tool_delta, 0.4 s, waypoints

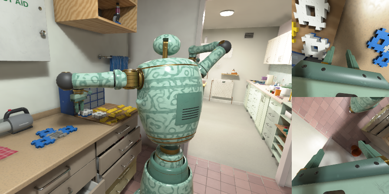R 409 117 1390, 0 100 0, -86 0 -51, 110. L -456 366 1036, 0 100 -1, -33 -1 -94, 37. Base. Camera 445, 1 24 97, 100 -4 0

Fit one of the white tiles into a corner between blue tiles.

R500500500 L476435508501500497500 B500500500
